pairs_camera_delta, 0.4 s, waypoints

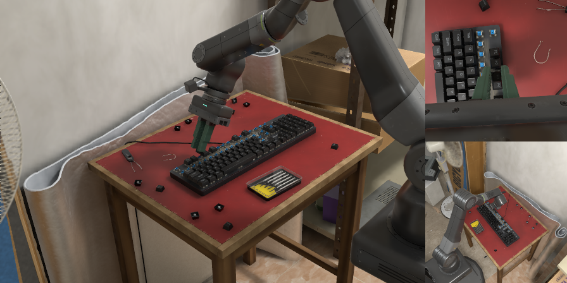R -36 10 1304, -32 93 16, -66 -34 67, 15. Base. Camera 710, -5 -87 -49

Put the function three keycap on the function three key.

position x=-1 y=+3 z=-2 rotation rx=+0.0 ry=-0.3 rz=-0.2 grip=-2 | base forward=+0 left=+0 turn_left=+0.0
